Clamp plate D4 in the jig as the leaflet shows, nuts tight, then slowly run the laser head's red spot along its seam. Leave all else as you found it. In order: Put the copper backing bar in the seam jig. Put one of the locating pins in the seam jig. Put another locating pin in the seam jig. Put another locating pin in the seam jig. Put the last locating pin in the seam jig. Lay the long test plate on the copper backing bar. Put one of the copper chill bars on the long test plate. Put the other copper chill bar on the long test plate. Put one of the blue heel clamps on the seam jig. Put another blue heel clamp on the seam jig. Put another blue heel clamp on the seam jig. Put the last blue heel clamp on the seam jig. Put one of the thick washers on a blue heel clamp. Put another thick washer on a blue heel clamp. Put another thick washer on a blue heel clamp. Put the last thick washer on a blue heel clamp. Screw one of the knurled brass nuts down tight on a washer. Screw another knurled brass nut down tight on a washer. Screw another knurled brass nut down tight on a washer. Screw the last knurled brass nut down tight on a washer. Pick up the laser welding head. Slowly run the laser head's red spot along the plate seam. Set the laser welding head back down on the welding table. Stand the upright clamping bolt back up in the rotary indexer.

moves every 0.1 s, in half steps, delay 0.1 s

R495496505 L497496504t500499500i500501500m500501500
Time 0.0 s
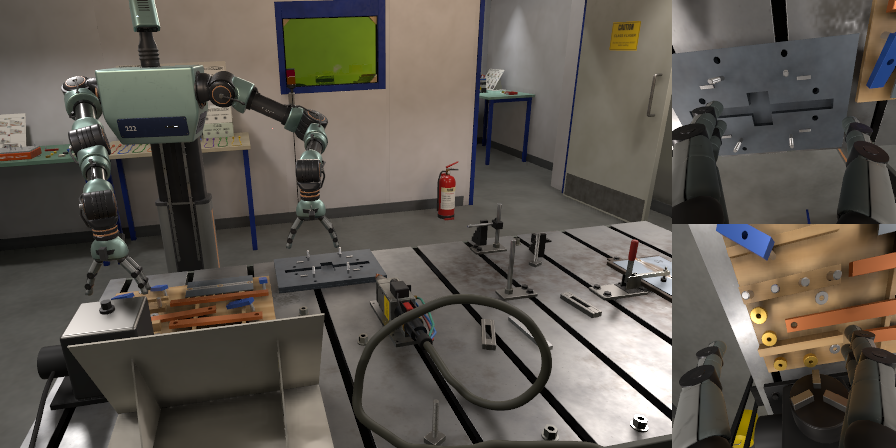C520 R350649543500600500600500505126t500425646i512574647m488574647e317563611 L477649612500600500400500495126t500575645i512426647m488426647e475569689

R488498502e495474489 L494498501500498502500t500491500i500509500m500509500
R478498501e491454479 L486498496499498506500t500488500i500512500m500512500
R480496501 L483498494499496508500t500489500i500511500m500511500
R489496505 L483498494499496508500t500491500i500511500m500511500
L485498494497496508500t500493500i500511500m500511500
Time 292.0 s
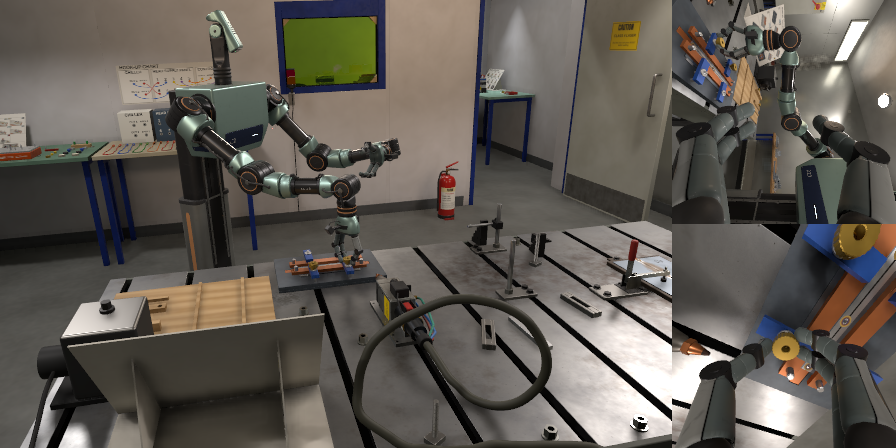C520 R504661606500600500440500580023t500480646i512519647m488521647e432601639 L522605695449504414492400500064t500541646i512460647m488460647e478615773

R496498499500614500500t500518492i500486494m500484494
R496498501498616500500t500524488i500481492m500479492
R494496501498618500500
R496496501500614498500t500523489i500481493
R496496501500614498500
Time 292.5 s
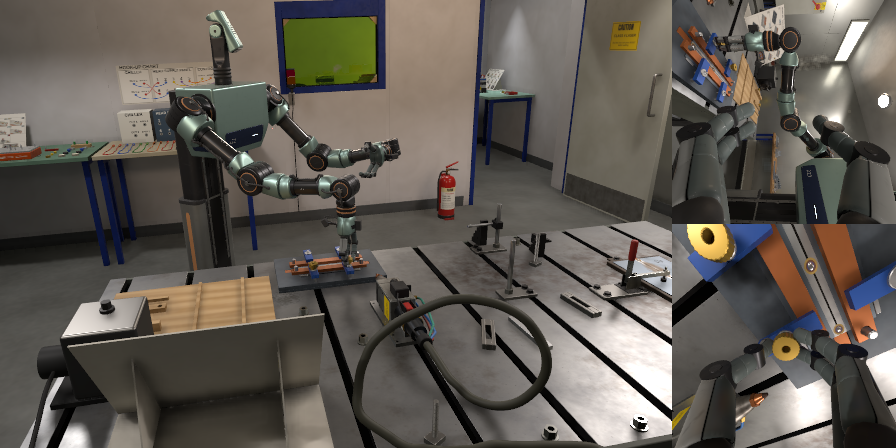C520 R504661606500600500540500592020t500482645i512518646m488519646e431602640 L522605695449504414492400500064t500541646i512460647m488460647e478615773

R496496501500616500500
R496496501500616500500
R496496501500616500500
R498496502500616500500
R498496502500614500500
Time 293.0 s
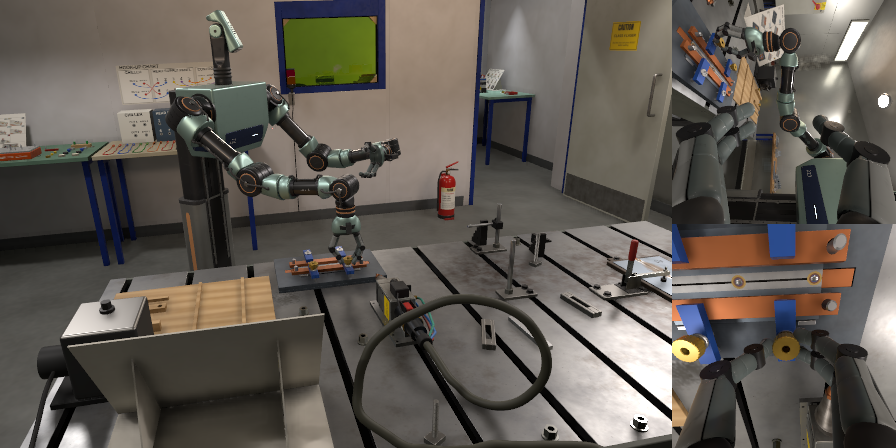C520 R504661607500600500598500520020t500482645i512518646m488519647e431602640 L522605695449504414492400500064t500541646i512460647m488460647e478615773

R498496502500614500500
R498496502500616500500
R498496502500614500500
R498496502500616500500
R498496502500614500500
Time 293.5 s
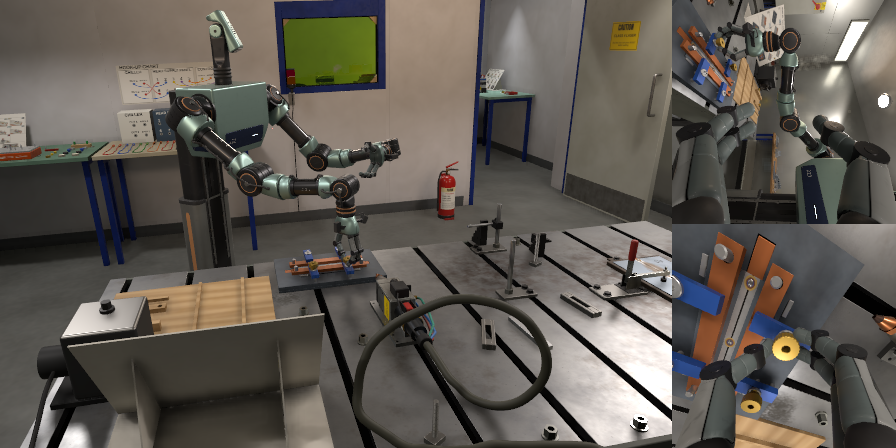C520 R504661607500600500557500418019t500482645i512518646m488519647e431602640 L522605695449504414492400500064t500541646i512460647m488460647e478615773

R498496500500614500500
R498496500500616500500
R498496500500616500500
R498496500500616500500
R498496500500618500500
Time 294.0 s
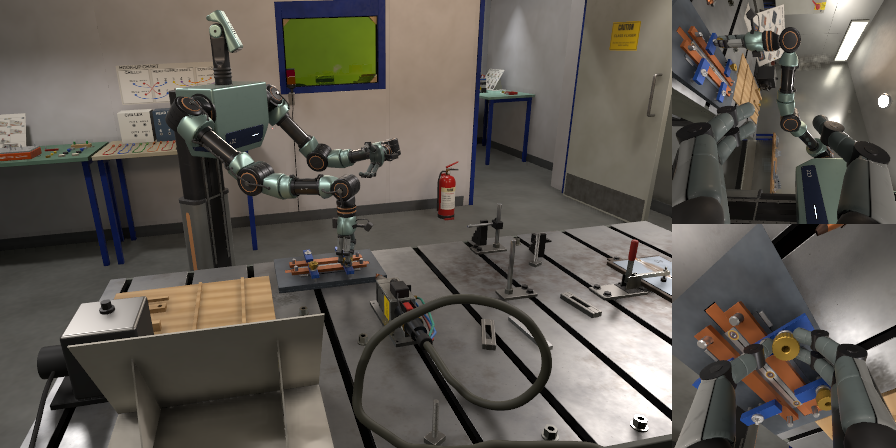C520 R504661607500600500457500410019t500482645i512518646m488519647e431602640 L522605695449504414492400500064t500541646i512460647m488460647e478615773

R498496500500616500500
R498496500500618500500
R496496497500616500500
R496496497500610500500
R496496499500578500500
